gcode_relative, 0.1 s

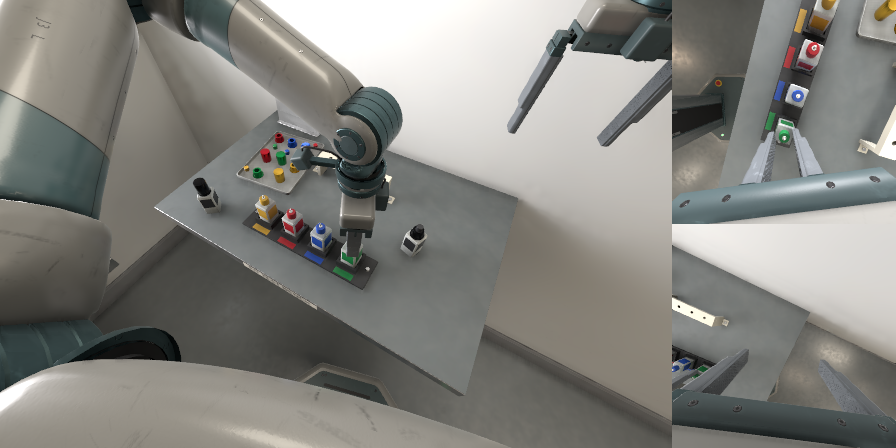R 583 -243 268, 0 0 -100, 0 -100 0, 128. L 404 53 85, 0 0 -100, 99 16 0, 31. Base. Camera 126 17 536, 56 14 -81, 25 -97 0

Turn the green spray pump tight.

T2 G91 G1 X0.9 Y0.1 Z-0.4 A-0.1 B0.0 C10.7 S30.8
